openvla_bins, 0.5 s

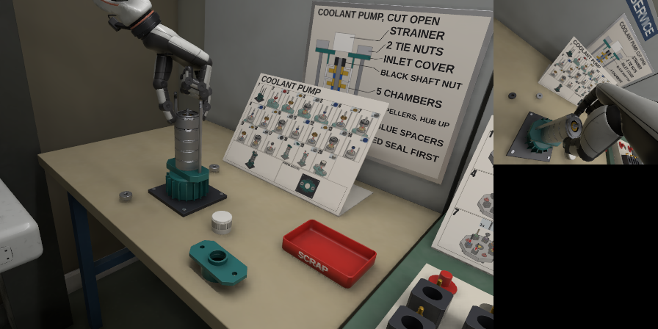R -138 -118 812, 4 97 25, 86 -16 49, 34, tips 21 29 177, 22 104 178, 9 64 89, -15 61 80, -31 59 72. Base. Camera 457, 7 -91 -41

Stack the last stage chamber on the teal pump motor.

129 129 128 128 128 128 76 127 114 130 127 141 130 128 128 129 128 128 128 128 128 128 128 128 128
